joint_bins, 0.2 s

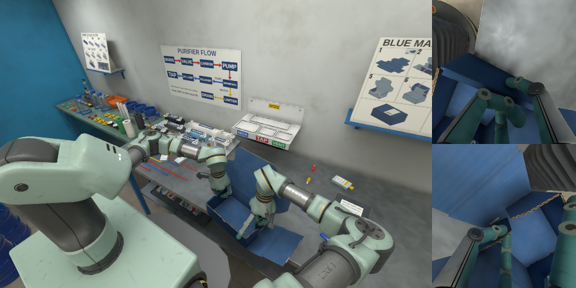R joints 77 29 -90 105 -131 105 122, 443 -100 63, -9 2 -100, -18 98 4, 65, tips 0 -2 143, 94 53 132, -7 9 139. L joints 80 28 -94 104 -136 100 96, 481 107 61, 7 1 -100, 65 76 5, 12, tips 0 12 146, -18 10 92, -1 -9 139. Torso joints 395. Base. Camera 22 -254 784, 63 50 -59, 57 -82 -8

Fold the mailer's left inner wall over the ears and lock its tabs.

128 128 128 128 128 128 128 112 128 128 128 128 128 128 128 128 128 128 128 128 128 128 128 128 11 128 131 131 128 127 132 128 128 128 128 128 128 128
